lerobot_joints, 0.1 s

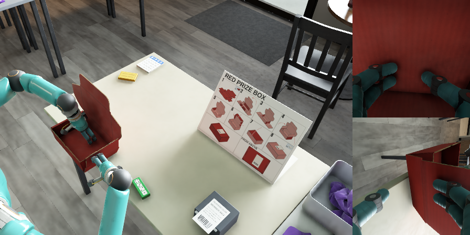R joints 49 70 8 116 113 -81 -39, 459 -205 879, 9 77 -63, 7 62 78, 65, tips 0 -42 146, 12 40 147, -12 41 147. L joints 118 47 -69 102 83 -91 -10, 530 21 819, 18 -4 -98, 2 100 -4, 36, tips 0 24 143, 12 -28 144, -12 -30 147. Torso joints 305. Base. Camera 163 -921 1913, 49 50 -72, 73 -68 2
{"right_j1.pos": 48.7, "right_j2.pos": 70.1, "right_j3.pos": 8.3, "right_j4.pos": 115.7, "right_j5.pos": 113.4, "right_j6.pos": -81.0, "right_j7.pos": -39.1, "right_grip.pos": 51, "right_thumb_x.pos": 0.0, "right_thumb_y.pos": -41.8, "right_thumb_z.pos": 145.7, "right_index_x.pos": 11.5, "right_index_y.pos": 39.6, "right_index_z.pos": 146.6, "right_middle_x.pos": -11.5, "right_middle_y.pos": 40.8, "right_middle_z.pos": 146.5, "left_j1.pos": 118.1, "left_j2.pos": 46.9, "left_j3.pos": -69.3, "left_j4.pos": 101.7, "left_j5.pos": 83.4, "left_j6.pos": -90.8, "left_j7.pos": -9.9, "left_grip.pos": 28, "left_thumb_x.pos": 0.0, "left_thumb_y.pos": 23.7, "left_thumb_z.pos": 143.0, "left_index_x.pos": 11.5, "left_index_y.pos": -28.2, "left_index_z.pos": 144.4, "left_middle_x.pos": -11.5, "left_middle_y.pos": -30.2, "left_middle_z.pos": 146.5, "t1.pos": 304.8, "forward.pos": 0.0, "left.pos": 0.0, "turn_left.pos": 0.0}

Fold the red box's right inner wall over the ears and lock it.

{"right_j1.pos": 65.9, "right_j2.pos": 71.5, "right_j3.pos": -5.6, "right_j4.pos": 115.1, "right_j5.pos": 111.2, "right_j6.pos": -85.3, "right_j7.pos": -33.1, "right_grip.pos": 53, "right_thumb_x.pos": 0.0, "right_thumb_y.pos": -41.3, "right_thumb_z.pos": 145.6, "right_index_x.pos": 11.5, "right_index_y.pos": 42.7, "right_index_z.pos": 146.6, "right_middle_x.pos": -11.5, "right_middle_y.pos": 40.6, "right_middle_z.pos": 146.5, "left_j1.pos": 117.3, "left_j2.pos": 46.7, "left_j3.pos": -70.4, "left_j4.pos": 101.7, "left_j5.pos": 82.5, "left_j6.pos": -90.7, "left_j7.pos": -9.9, "left_grip.pos": 35, "left_thumb_x.pos": 0.0, "left_thumb_y.pos": 30.8, "left_thumb_z.pos": 145.1, "left_index_x.pos": 11.5, "left_index_y.pos": -30.0, "left_index_z.pos": 146.5, "left_middle_x.pos": -11.5, "left_middle_y.pos": -29.8, "left_middle_z.pos": 146.6, "t1.pos": 304.4, "forward.pos": 0.0, "left.pos": 0.0, "turn_left.pos": 0.0}
